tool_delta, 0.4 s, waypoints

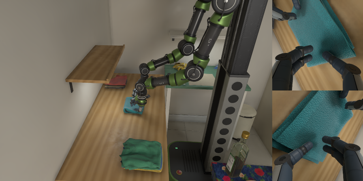R -6 847 1330, -46 79 -42, -58 -62 -53, 21, tips 0 -19 145, 12 18 146, -12 19 146. L -19 839 1191, -37 78 50, 46 62 -63, 20, tips 0 19 145, 12 -18 147, -12 -18 147. Base. Camera 891, 0 51 86, 100 1 0

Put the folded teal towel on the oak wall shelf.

R501499502500500500499i500500500m500500500 L500501501500500500501t500500500i500500500m500500500 B500500500
